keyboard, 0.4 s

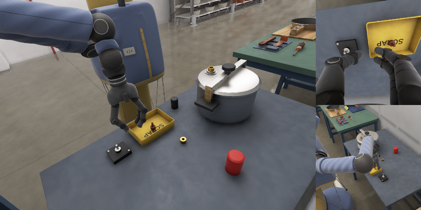R -152 463 513, 8 99 -12, 88 -2 48, 30, tips 0 -27 177, 15 26 178, -15 26 178. Base. Camera 1322, -6 59 80, 99 10 0

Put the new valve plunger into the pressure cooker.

> a57 f6 s50 i6 e8 j3
